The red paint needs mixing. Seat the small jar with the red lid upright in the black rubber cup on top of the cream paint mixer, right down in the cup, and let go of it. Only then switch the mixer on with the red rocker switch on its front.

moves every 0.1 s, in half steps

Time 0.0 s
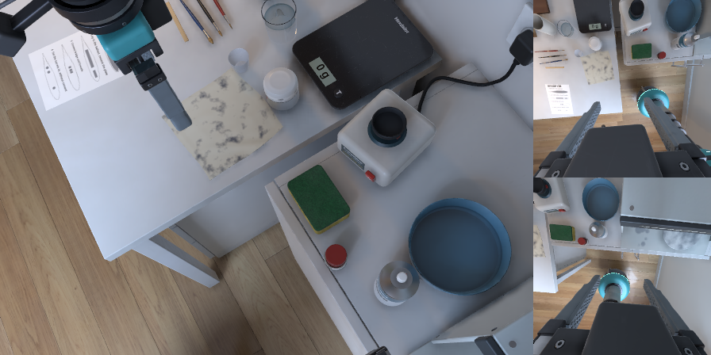C571 R512626235501600500548500412080e494578171 L458616314500600500549500413080e395573294

L500500500500500500470
L505512491503500497500
L517534478505500491500
L527554463509500484500e472530520
L533568452510502479500e469546526
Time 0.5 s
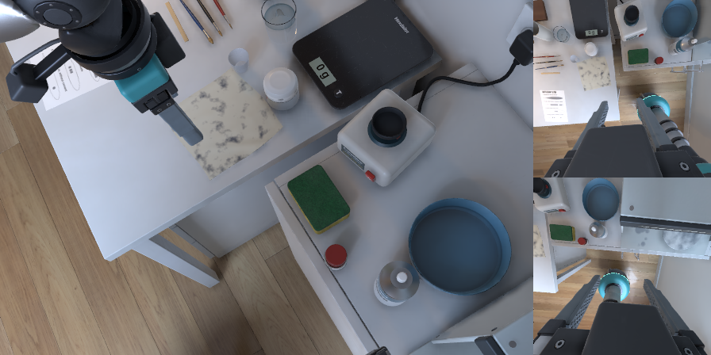C571 R512626235501600500548500412080e494578171 L462624308508600505548501413050e392576296

L537576448512502476500e475548523
L539578446512500476500e483538517
L538578443511500475500e491526511
L538578443511502475500
L537580445512502476500
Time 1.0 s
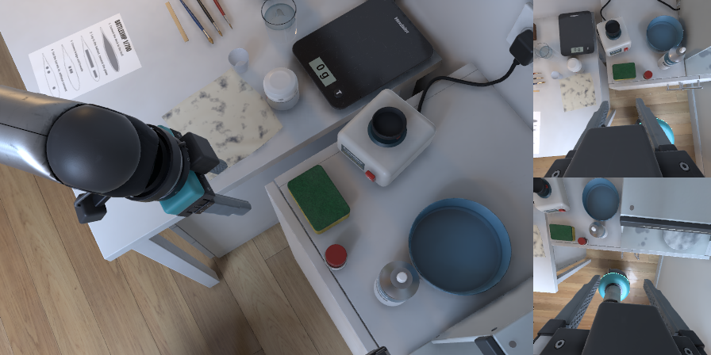C571 R512626235501600500548500412080e494578171 L472645294530594517548500412050e388585300

L539578446512502476500e526530509
L540578447511502478500e539532510
L540578450512500476500
L542580454512500476500
L544582459512502476500
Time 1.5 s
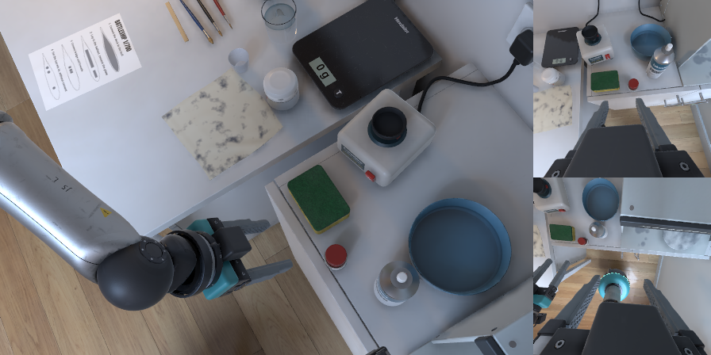C571 R512626235501600500548500412080e494578171 L483667280549583526547501412050e400593302

L545578470512502476500
L543572481511502478500
L538560493509500481500
L531546503507500485500
L520526507505500491500e508538499
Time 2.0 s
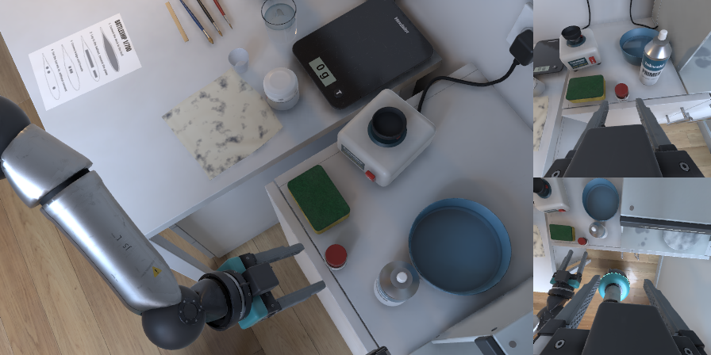C571 R512626235501600500548500412080e494578171 L492683276561572532546500411050e414608300

hold
hold
hold
L502500501
hold
L500500500
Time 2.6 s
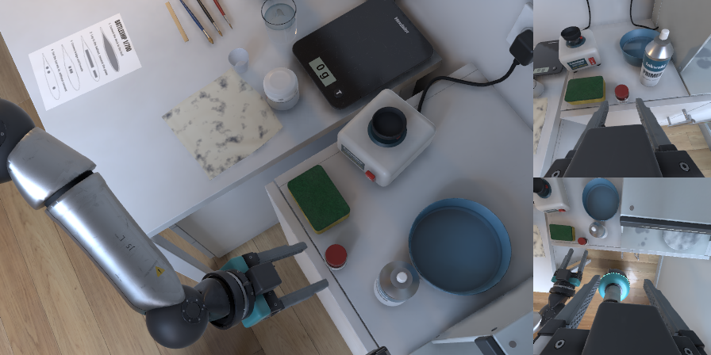C571 R512626235501600500548500412080e494578171 L493684277563571532546500411050e414610301

hold
hold
L509510505
L524524512501502498500
L535536517
L537540519
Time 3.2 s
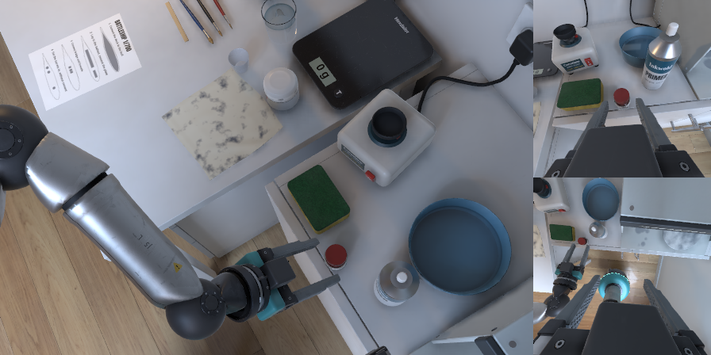C571 R512626235501600500548500412080e494578171 L499690279563570532545500411050e416613300

L531534516
L522524511500500500479
L515514507
L509508505
L503506503
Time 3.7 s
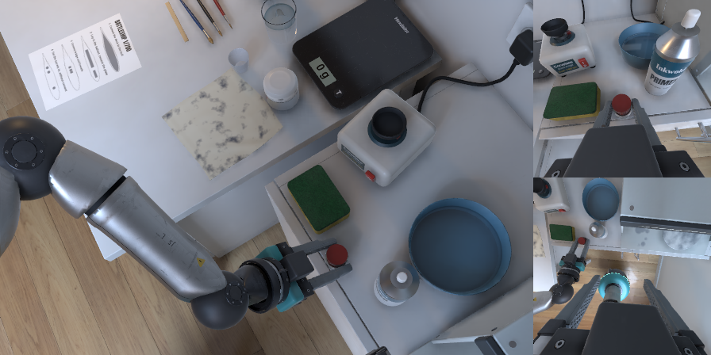C571 R512626235501600500548500412080e494578171 L504694282563570532545500411035e420617298

L500504500
hold
L500504500500500500493
L500504500500500500504
hold
L499488502499498502500
L500466506499496502500e502472501
L507434514500494500500e496456505
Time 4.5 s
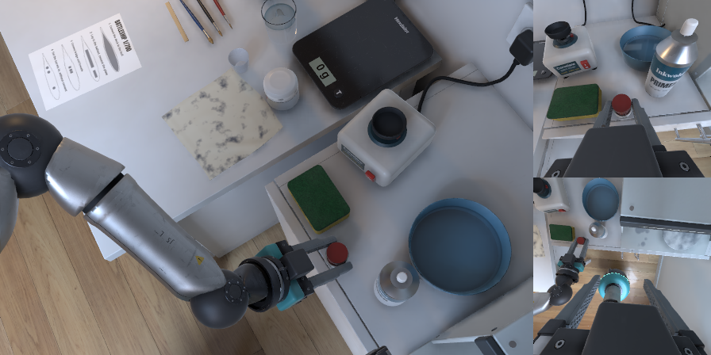C571 R512626235501600500548500412080e494578171 L504691282563570533546500411034e420614298

L510416519500490500500e492446503
L515410529500490500500e490446502
L517424538500490500500e487458502
L524436552501490498500e493466499
L527454560501490498500
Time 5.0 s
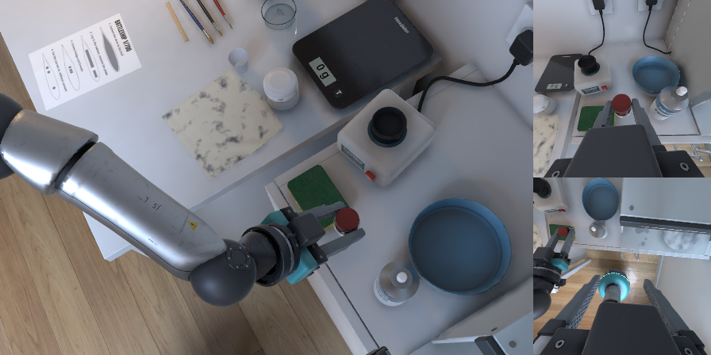C571 R512626235501600500548500412080e494578171 L508671291560570538554500416034e417602299

L533470568500490500500
L538484578500490500500
L542494589500490500500
L542500595501490498500e530506486
L541502591501490498500e536510483
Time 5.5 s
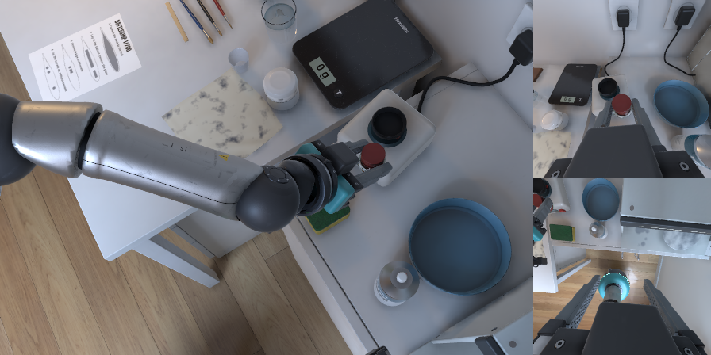C571 R512626235501600500548500412080e494578171 L518667313556571544562500421034e421602296

L539500584501490498500
L530506566500492500500
L522510548500494500500
L512510529503496500500
hold
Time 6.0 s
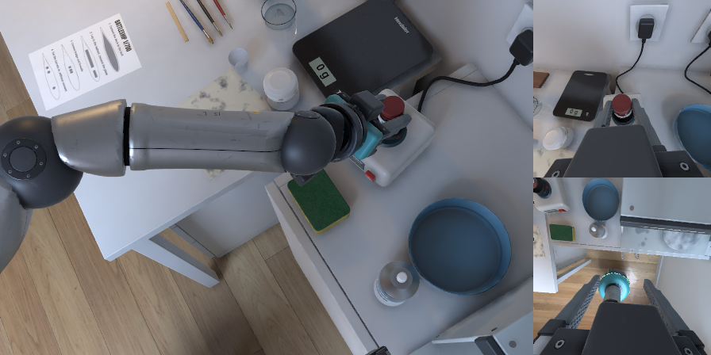C571 R512626235501600500548500412080e494578171 L526668329553570547567500426034e429607292

hold
hold
hold
L500508500
L500516500
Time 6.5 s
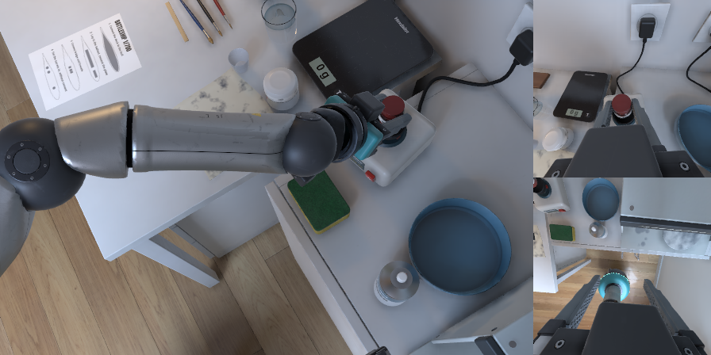C571 R512626235501600500548500412080e494578171 L526669329553570548567500426034e430607292

L501522498
L501520498
L501516498
L500508500
hold
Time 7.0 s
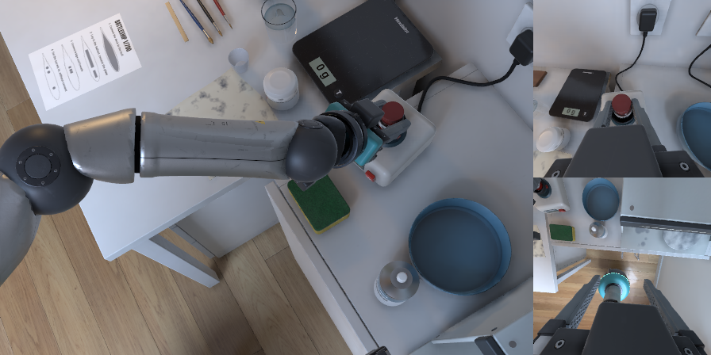C571 R512626235501600500548500412080e494578171 L526673329553570548567500426034e430610292

hold
L500502500499500502500
hold
hold
L500502500500500500515
hold
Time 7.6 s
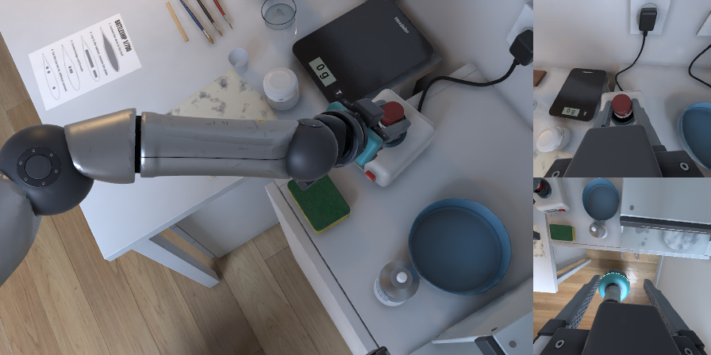C571 R512626235501600500548500412080e494578171 L526673329553570548567500426034e431610291

hold
hold
hold
hold
L479492482
L459486459e461466524
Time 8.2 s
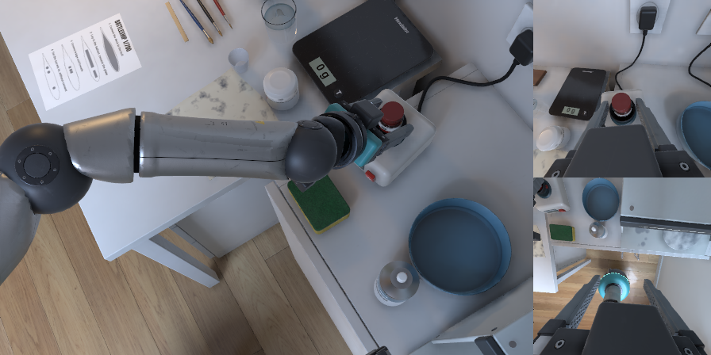C571 R512626235501600500548500412080e494578171 L525673327553570548567500426049e429609293

L450488438
L455500424499498502460
L466518423499498502460
L477536435500498500460
L486562461500500500464
